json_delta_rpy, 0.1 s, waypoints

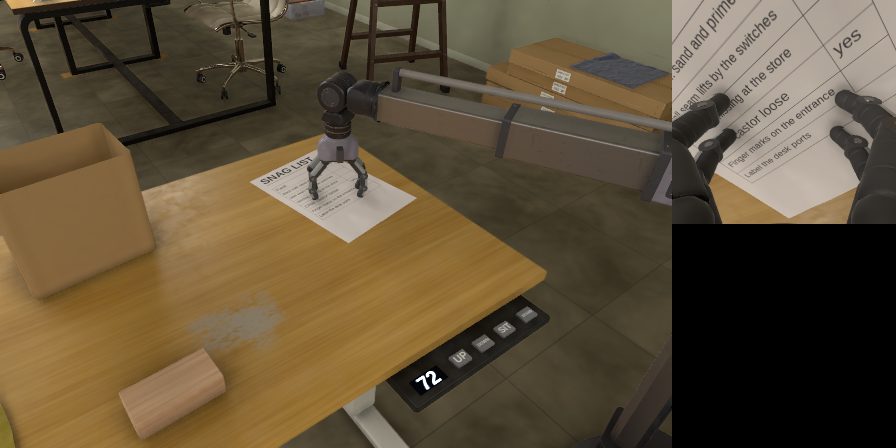R 281 -904 838, 0 1 -100, -76 66 1, 90, tips 18 -54 146, 18 52 147, -18 52 147, -18 -55 146. Camera 1035 -218 1515, -59 -54 -61, -68 73 1

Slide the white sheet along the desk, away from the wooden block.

{"arm": {"position": {"x": -10.0, "y": 2.9, "z": 0.0}, "rotation": {"roll": 0.2, "pitch": 0.1, "yaw": 5.2}, "grip": 0.74, "thumb": {"thumb_x": 0.0, "thumb_y": 0.1, "thumb_z": 0.8}, "index": {"index_x": 0.0, "index_y": 4.2, "index_z": 0.5}, "middle": {"middle_x": 0.0, "middle_y": 2.9, "middle_z": -0.5}, "ring": {"ring_x": 0.0, "ring_y": 1.4, "ring_z": 0.3}}}
